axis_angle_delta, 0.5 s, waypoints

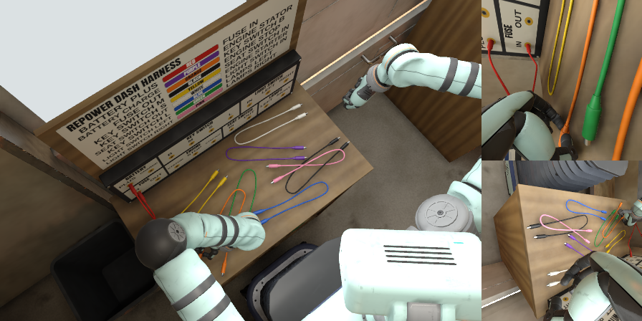R 458 -368 166, 56 -31 -77, -22 84 -50, 11, tips 14 23 90, 15 56 91, 5 37 62. L 371 210 1, -28 53 -80, -88 -48 -2, 2, tips 14 -26 90, 16 -46 91, 5 -36 55. Base. Camera 242 160 1075, 25 -18 -95, -60 -80 0

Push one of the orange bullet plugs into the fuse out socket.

right position: 0.0 0.0 0.0; gripper: 1.0; thumb: 0.0 0.0 0.0; index: 0.0 0.0 0.0; middle: 0.0 0.0 0.1
left position: 0.0 0.0 2.2; rotation: 0.07 0.30 -0.95 0.5; gripper: 0.0; thumb: 0.2 -1.5 -0.8; index: 0.3 1.5 -1.0; middle: 0.0 -0.1 -0.2
base: 0.0 0.0 0.0
